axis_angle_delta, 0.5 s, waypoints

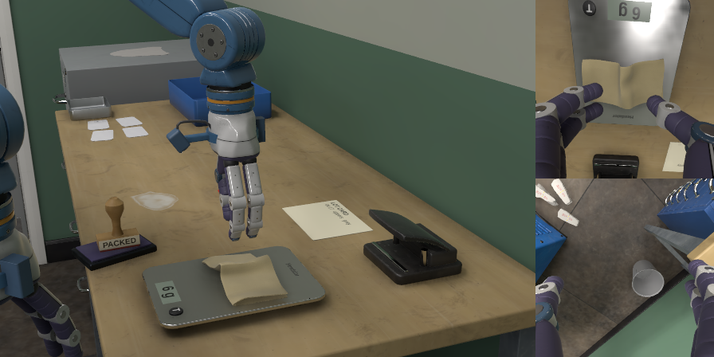R 660 -225 91, 0 0 -100, 0 100 0, 126, tips 0 -75 146, 12 74 147, -12 74 147. L 681 157 108, 0 -1 -100, -71 70 -1, 46, tips 0 32 146, 12 -31 147, -12 -31 147. Camera 1105 -581 460, -43 84 -33, 89 45 -3

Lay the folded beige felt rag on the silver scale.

right position: 0.0 0.0 0.0; rotation: -0.06 -0.99 -0.09 0.1
left position: -5.5 0.7 5.0; rotation: 0.76 0.49 0.43 0.8; gripper: 6.0; thumb: 0.0 0.7 0.0; index: 0.0 -0.7 0.0; middle: 0.0 -0.7 0.0
